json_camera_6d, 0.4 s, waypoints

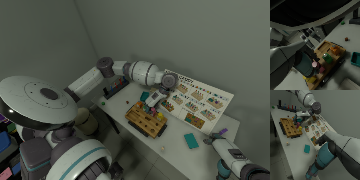R 307 272 472, 12 65 75, 10 -76 65, 119, tips 21 -14 152, 30 130 154, 6 130 155. L 122 130 838, 14 65 74, 84 -47 26, 22, tips 22 -34 153, 35 -76 155, 9 -78 155. Camera 1634, -13 -65 -74
{"right": {"position": [0.307, 0.272, 0.472], "rotation": [-0.987, 0.006, 0.160, 0.101, -0.756, 0.647], "gripper": 0.119, "thumb": [0.021, -0.014, 0.152], "index": [0.030, 0.130, 0.154], "middle": [0.006, 0.130, 0.155]}, "left": {"position": [0.122, 0.130, 0.838], "rotation": [-0.520, -0.591, 0.617, 0.843, -0.473, 0.258], "gripper": 0.022, "thumb": [0.022, -0.034, 0.153], "index": [0.035, -0.076, 0.155], "middle": [0.009, -0.078, 0.155]}}

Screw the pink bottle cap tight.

{"right": {"position": [0.307, 0.272, 0.472], "rotation": [-0.987, 0.006, 0.160, 0.101, -0.756, 0.647], "gripper": 0.119, "thumb": [0.021, -0.014, 0.152], "index": [0.030, 0.130, 0.154], "middle": [0.006, 0.130, 0.155]}, "left": {"position": [0.123, 0.125, 0.833], "rotation": [-0.835, -0.333, 0.439, 0.535, -0.678, 0.504], "gripper": 0.038, "thumb": [0.022, -0.029, 0.153], "index": [0.034, -0.087, 0.155], "middle": [0.009, -0.087, 0.155]}}
